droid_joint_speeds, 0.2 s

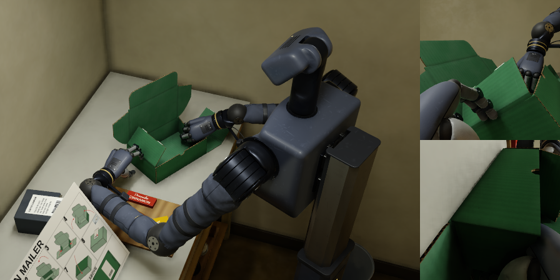R joints 17 39 -44 103 35 -27 -57, 552 -127 24, 77 -5 -64, 10 99 5, 0, tips 13 40 123, 25 53 126, 6 51 125, -10 43 56, -22 42 51. L joints 25 21 -13 66 108 -77 -91, 551 126 72, 13 -72 -69, -12 68 -73, 45, tips 15 -15 124, 23 -71 124, 7 -79 125, -10 -40 66, -21 -39 60. Torso joints 780. Base. Camera -498 1075 1486, 45 -58 -68, -76 -64 4

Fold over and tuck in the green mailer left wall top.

[-0.01, 0.00, 0.00, 0.01, -0.01, 0.00, 0.00, 1.00, 0.000, 0.000, 0.000, 0.000, 0.000, 0.000, 0.000, 0.000, 0.000, 0.000, 0.000, 0.000, 0.000, 0.000, 0.000, 0.80, -0.15, -0.57, -0.69, -0.29, -0.76, -0.11, 0.46, 0.000, 0.000, 0.000, 0.004, -0.017, 0.001, 0.000, 0.000, 0.000, 0.000, 0.000, 0.000, 0.000, 0.000, 0.000, 0.000, 0.000, 0.000, 0.00]
